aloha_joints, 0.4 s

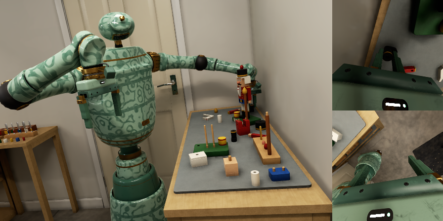R joints 60 84 -32 116 152 -143 87, 367 -435 1090, 0 0 -100, 0 -100 0, 110. L joints 82 57 -93 49 119 -86 -39, 522 556 859, 0 1 -100, -83 -56 0, 25. Torso joints 328. Base. Camera 945 -927 1255, -56 79 -23, 83 54 -15
[1.427, 0.992, -1.625, 0.856, 2.074, -1.496, -0.688, 0.22, 1.045, 1.459, -0.561, 2.022, 2.646, -2.491, 1.522, 1.00, 0.328, 0.000, 0.000, 0.000]

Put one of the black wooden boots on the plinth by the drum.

[1.573, 1.274, -1.679, 1.293, 2.076, -1.607, -0.484, 0.00, 1.047, 1.455, -0.562, 2.018, 2.648, -2.496, 1.525, 1.00, 0.328, 0.000, 0.000, 0.000]
